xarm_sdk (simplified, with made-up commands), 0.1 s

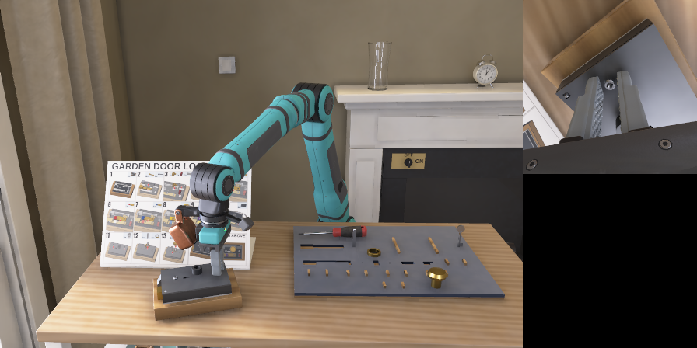R 759 -334 77, -1 0 -100, 99 -11 -1, 16. Camera 1789 -126 681, -94 -9 -33, -8 100 -3
arm.set_servo_cartesian([758.5, -334.1, 77.0, -179.6, -0.1, 83.7])
arm.set_gripper_position(121)

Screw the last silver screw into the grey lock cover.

arm.set_servo_cartesian([758.5, -333.8, 76.3, -180.0, 0.0, 118.2])
